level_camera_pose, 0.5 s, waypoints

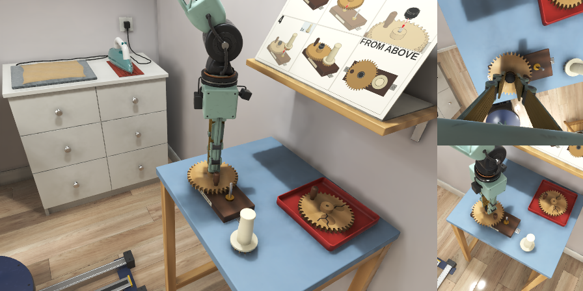R 18 503 716, 0 100 0, 11 0 -99, 29. Camera 594, 3 53 85, 100 -6 0
R505626429500600500511500401029

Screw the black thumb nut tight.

R505626429500600500435500424021
